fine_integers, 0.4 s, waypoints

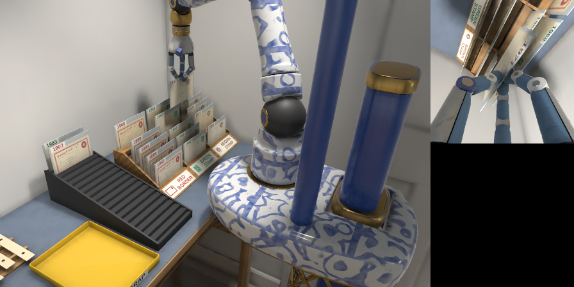R 508 -203 304, 2 -3 -100, 100 0 2, 0, tips 0 -8 147, 6 5 146, -6 5 146. Base. Camera -192 815 704, 42 -77 -47, -87 -49 3
50768,-20291,30429,22054,21955,-92,0,0,-841,14679,604,494,14595,-604,487,14620,0,0,0

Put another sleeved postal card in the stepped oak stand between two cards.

46284,-28591,27429,21886,21855,825,0,0,134,14195,-363,-190,13946,442,-213,13973,4,19,4
